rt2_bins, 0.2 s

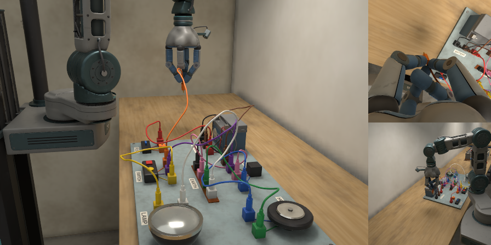R 421 -7 1053, -1 -3 -100, -33 -94 3, 0, tips 0 -20 157, 10 0 159, 0 -23 109, -9 0 158. Base. Camera 250 -1026 1247, 16 93 -32, 99 -17 1

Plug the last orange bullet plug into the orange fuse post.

0 110 95 134 117 131 113 255 128 128 128 128 128 128 128 128 128 128 128 128 128 128 128
